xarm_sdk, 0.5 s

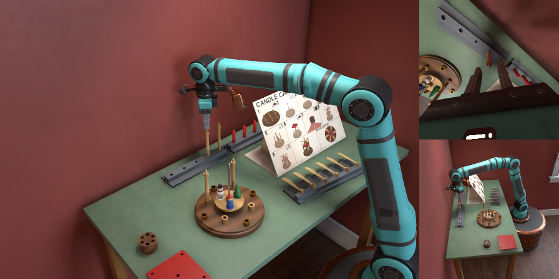R 782 195 183, 0 0 -100, 73 -69 0, 33. Camera -178 1022 961, 63 -55 -56, -68 -74 -4
arm.set_servo_cartesian([782.5, 195.0, 183.0, 179.9, 0.2, 46.7])
arm.set_gripper_position(258)

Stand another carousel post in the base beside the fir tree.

arm.set_servo_cartesian([783.5, 194.9, 143.5, 179.9, 0.2, 46.7])
